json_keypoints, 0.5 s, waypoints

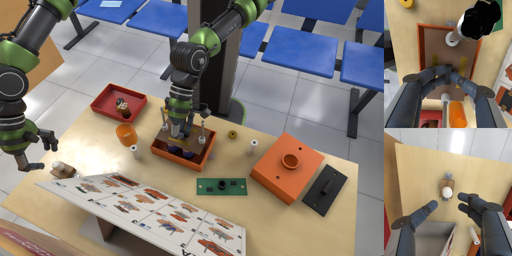R 707 -308 119, -6 -1 -100, -99 -10 6, 38, tips 0 -28 145, 12 26 147, -12 27 147. L 510 31 90, 2 2 -100, 99 -14 2, 6, tips 0 12 144, 12 -11 145, -12 -11 145. Base. Camera 888 181 693, -54 -17 -82, -28 96 -2
{"right": {"points": [713.5, -306.8, 238.5, 735.3, -305.3, 117.1, 678.2, -310.8, 120.4], "thumb": [0.0, -28.1, 145.2], "index": [11.5, 26.5, 146.7], "middle": [-11.5, 26.6, 146.9]}, "left": {"points": [507.6, 28.8, 209.6, 522.8, 29.4, 89.9, 497.2, 33.0, 89.5], "thumb": [0.0, 12.1, 143.9], "index": [11.5, -10.9, 144.8], "middle": [-11.5, -10.9, 144.8]}, "base": [0.0, 0.0, 0.000]}

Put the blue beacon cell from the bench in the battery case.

{"right": {"points": [713.8, -306.8, 238.4, 735.4, -305.4, 117.0, 678.6, -310.9, 120.2], "index": [11.5, 26.1, 146.7], "middle": [-11.5, 26.7, 146.9]}, "left": {"points": [507.7, 28.9, 209.8, 528.2, 28.7, 90.2, 492.0, 33.7, 89.5], "thumb": [0.0, 19.7, 144.4], "index": [11.5, -18.7, 145.4], "middle": [-11.5, -18.7, 145.4]}}
